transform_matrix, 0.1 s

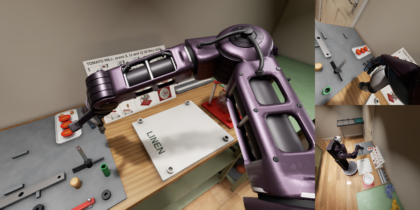R 459 88 189, 0 -1 -100, 81 58 0, 29, tips 13 18 104, 20 60 106, 5 60 105, -8 33 55, -18 33 50. Base. Head -14 41. Camera 133 -22 531, 73 -18 -66, -24 -97 0
matrix: -0.584 0.812 0.005 0.459 0.812 0.584 -0.012 0.088 -0.013 -0.003 -1.000 0.189; gripper: 0.029; thumb: 0.013 0.018 0.104; index: 0.020 0.060 0.106; middle: 0.005 0.060 0.105; ring: -0.008 0.033 0.055; little: -0.018 0.033 0.050
base: 0.000 0.000 0.000
head: -0.244 0.715

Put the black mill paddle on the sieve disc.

matrix: -0.686 0.728 0.007 0.449 0.728 0.686 -0.001 0.137 -0.006 0.004 -1.000 0.179; index: 0.020 0.061 0.106; middle: 0.005 0.059 0.105; ring: -0.009 0.033 0.055
